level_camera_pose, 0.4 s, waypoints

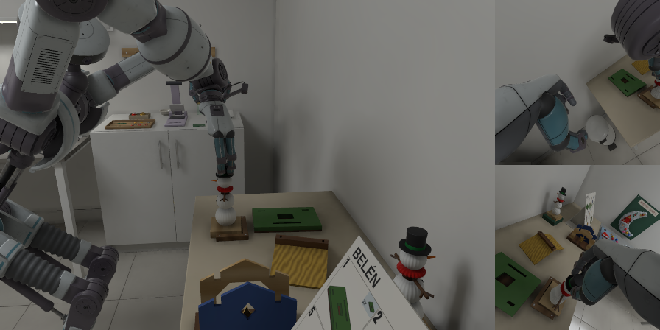R -64 327 930, 1 100 0, 15 0 -99, 24, tips 19 36 153, 34 79 154, 9 81 155. L -124 200 1231, 0 100 1, -100 0 -1, 41, tips 22 -16 147, 22 -101 148, 9 -54 93. Base. Camera 522, 0 33 94, 100 1 0
R484582483501600500515500401024t500500500i500500500m500500500 L469550558500600501400500499041t500500500i500500500m500500500 B500500500

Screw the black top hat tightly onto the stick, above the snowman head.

R484577483501600500515500401040t502491500i499511500m500509500
